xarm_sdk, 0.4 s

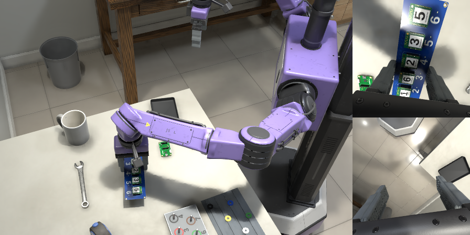R 423 36 226, 0 0 -100, 0 100 0, 94. L 520 495 48, 0 0 -100, 94 35 0, 59. Camera 241 1136 1033, 15 -65 -74, -97 -24 1
right.set_servo_cartesian([422.6, 36.2, 225.7, -180.0, 0.0, 179.9])
right.set_gripper_position(850)
left.set_servo_cartesian([520.3, 495.4, 48.2, -179.9, 0.1, 110.4])
left.set_gripper_position(533)

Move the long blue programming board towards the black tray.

right.set_servo_cartesian([437.8, 38.6, 208.6, -187.7, -7.4, 171.4])
right.set_gripper_position(669)
left.set_servo_cartesian([505.4, 462.3, 50.3, -180.0, 0.1, 112.9])
left.set_gripper_position(443)
